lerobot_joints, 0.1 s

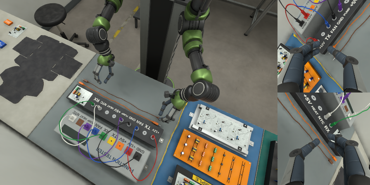R joints -12 -33 121 22 -74 25, 362 -128 101, 74 11 -67, 62 -49 61, 20, tips 0 -19 145, 12 18 147, -12 18 147. L joints 29 -21 116 32 -107 -9, 396 241 121, 67 -28 -69, -71 -52 -48, 19, tips 0 19 145, 12 -17 147, -12 -18 147. Torso joints 738. Base. Camera 612 238 796, -37 -21 -91, -47 88 -1
{"right_j1.pos": -11.6, "right_j2.pos": -33.5, "right_j3.pos": 120.9, "right_j4.pos": 22.0, "right_j5.pos": -73.7, "right_j6.pos": 25.3, "right_grip.pos": 16, "right_thumb_x.pos": 0.0, "right_thumb_y.pos": -18.9, "right_thumb_z.pos": 145.4, "right_index_x.pos": 11.5, "right_index_y.pos": 18.1, "right_index_z.pos": 146.8, "right_middle_x.pos": -11.5, "right_middle_y.pos": 17.9, "right_middle_z.pos": 146.7, "left_j1.pos": 29.0, "left_j2.pos": -20.5, "left_j3.pos": 115.6, "left_j4.pos": 32.1, "left_j5.pos": -106.8, "left_j6.pos": -8.7, "left_grip.pos": 15, "left_thumb_x.pos": 0.0, "left_thumb_y.pos": 18.6, "left_thumb_z.pos": 145.2, "left_index_x.pos": 11.5, "left_index_y.pos": -17.5, "left_index_z.pos": 147.0, "left_middle_x.pos": -11.5, "left_middle_y.pos": -18.2, "left_middle_z.pos": 146.9, "t1.pos": 738.0, "forward.pos": 0.0, "left.pos": 0.0, "turn_left.pos": 0.0}

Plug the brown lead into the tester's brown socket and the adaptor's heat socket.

{"right_j1.pos": -1.3, "right_j2.pos": -29.2, "right_j3.pos": 120.8, "right_j4.pos": 14.2, "right_j5.pos": -89.7, "right_j6.pos": 15.9, "right_grip.pos": 16, "right_thumb_x.pos": 0.0, "right_thumb_y.pos": -19.0, "right_thumb_z.pos": 145.4, "right_index_x.pos": 11.5, "right_index_y.pos": 17.7, "right_index_z.pos": 146.7, "right_middle_x.pos": -11.5, "right_middle_y.pos": 17.7, "right_middle_z.pos": 146.6, "left_j1.pos": 22.1, "left_j2.pos": -19.4, "left_j3.pos": 115.7, "left_j4.pos": 22.3, "left_j5.pos": -109.2, "left_j6.pos": -7.1, "left_grip.pos": 15, "left_thumb_x.pos": 0.0, "left_thumb_y.pos": 18.0, "left_thumb_z.pos": 145.1, "left_index_x.pos": 11.5, "left_index_y.pos": -17.0, "left_index_z.pos": 147.0, "left_middle_x.pos": -11.5, "left_middle_y.pos": -17.7, "left_middle_z.pos": 146.4, "t1.pos": 737.9, "forward.pos": 0.0, "left.pos": -0.1, "turn_left.pos": 0.0}
